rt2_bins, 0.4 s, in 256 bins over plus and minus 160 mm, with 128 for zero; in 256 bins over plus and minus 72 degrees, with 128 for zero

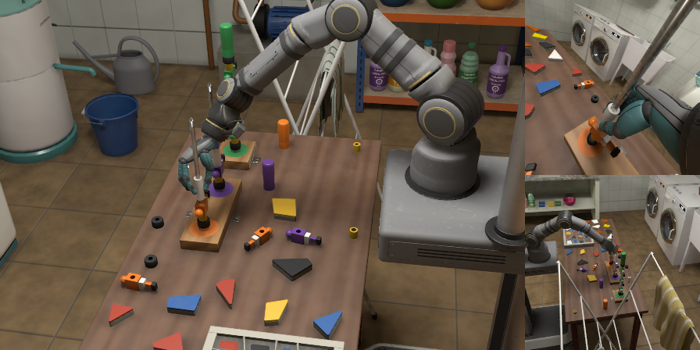R 572 30 138, -14 34 -93, 93 38 0, 11, tips 13 25 104, 21 49 106, 6 50 105. Base. Camera 158 1237 1069, 18 -79 -58, -98 -19 -4

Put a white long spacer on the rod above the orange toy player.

0 128 127 123 128 128 128 255 128 128 128 128 128 128 128 128 128 128 128 128
